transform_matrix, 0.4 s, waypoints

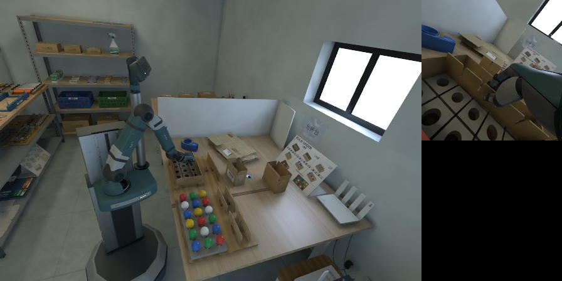R -44 503 846, -19 23 -95, 5 97 22, 0, tips 15 39 124, 24 54 125, 5 50 124. Base. Camera 980 -108 1761, -68 53 -51, 56 82 10
matrix: -0.980 0.049 -0.191 -0.044 0.004 0.974 0.228 0.503 0.197 0.222 -0.955 0.846; gripper: 0.000; thumb: 0.015 0.039 0.124; index: 0.024 0.054 0.125; middle: 0.005 0.050 0.124
base: 0.000 0.000 0.000

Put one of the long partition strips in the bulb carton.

matrix: -0.982 0.047 -0.181 -0.041 0.011 0.981 0.195 0.512 0.187 0.189 -0.964 0.846; thumb: 0.014 0.056 0.117; index: 0.023 0.048 0.123; middle: 0.005 0.041 0.119
